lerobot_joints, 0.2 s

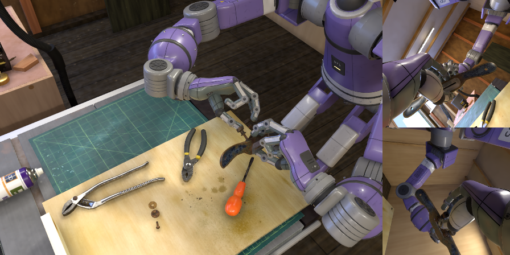R joints 112 17 -75 59 -15 83 42, 512 102 1063, -5 93 -36, -87 14 48, 21, tips 15 28 124, 24 65 125, 6 65 125, -10 40 66. L joints 69 24 9 87 116 -94 -72, 522 164 1052, 26 -83 -49, 25 54 -80, 24, tips 14 -29 124, 23 -66 125, 5 -71 125, -10 -43 55. Torso joints 357. Camera 892 459 1618, -37 -55 -75, -84 55 1
{"right_j1.pos": 112.0, "right_j2.pos": 16.7, "right_j3.pos": -75.4, "right_j4.pos": 59.4, "right_j5.pos": -14.8, "right_j6.pos": 83.1, "right_j7.pos": 42.3, "right_grip.pos": 22, "right_thumb_x.pos": 15.2, "right_thumb_y.pos": 28.4, "right_thumb_z.pos": 124.3, "right_index_x.pos": 23.9, "right_index_y.pos": 65.2, "right_index_z.pos": 125.1, "right_middle_x.pos": 5.8, "right_middle_y.pos": 64.6, "right_middle_z.pos": 125.2, "right_ring_x.pos": -9.9, "right_ring_y.pos": 39.9, "right_ring_z.pos": 66.2, "left_j1.pos": 69.3, "left_j2.pos": 24.2, "left_j3.pos": 9.0, "left_j4.pos": 86.7, "left_j5.pos": 116.3, "left_j6.pos": -94.0, "left_j7.pos": -72.1, "left_grip.pos": 25, "left_thumb_x.pos": 14.5, "left_thumb_y.pos": -29.4, "left_thumb_z.pos": 123.7, "left_index_x.pos": 23.3, "left_index_y.pos": -65.9, "left_index_z.pos": 124.8, "left_middle_x.pos": 5.3, "left_middle_y.pos": -70.7, "left_middle_z.pos": 124.6, "left_ring_x.pos": -10.0, "left_ring_y.pos": -43.0, "left_ring_z.pos": 55.3, "t1.pos": 357.4}

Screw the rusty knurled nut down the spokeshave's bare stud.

{"right_j1.pos": 117.9, "right_j2.pos": 12.5, "right_j3.pos": -75.3, "right_j4.pos": 54.7, "right_j5.pos": -26.5, "right_j6.pos": 93.0, "right_j7.pos": 24.2, "right_grip.pos": 23, "right_thumb_x.pos": 14.4, "right_thumb_y.pos": 28.2, "right_thumb_z.pos": 124.3, "right_index_x.pos": 23.2, "right_index_y.pos": 65.7, "right_index_z.pos": 124.9, "right_middle_x.pos": 5.8, "right_middle_y.pos": 64.2, "right_middle_z.pos": 125.1, "right_ring_x.pos": -9.9, "right_ring_y.pos": 40.0, "right_ring_z.pos": 65.5, "left_j1.pos": 69.3, "left_j2.pos": 24.2, "left_j3.pos": 9.0, "left_j4.pos": 86.8, "left_j5.pos": 116.4, "left_j6.pos": -93.9, "left_j7.pos": -72.0, "left_grip.pos": 9, "left_thumb_x.pos": 16.8, "left_thumb_y.pos": -52.2, "left_thumb_z.pos": 115.8, "left_index_x.pos": 22.2, "left_index_y.pos": -58.1, "left_index_z.pos": 122.7, "left_middle_x.pos": 6.0, "left_middle_y.pos": -54.3, "left_middle_z.pos": 117.6, "left_ring_x.pos": -9.9, "left_ring_y.pos": -42.2, "left_ring_z.pos": 55.8, "t1.pos": 357.4}
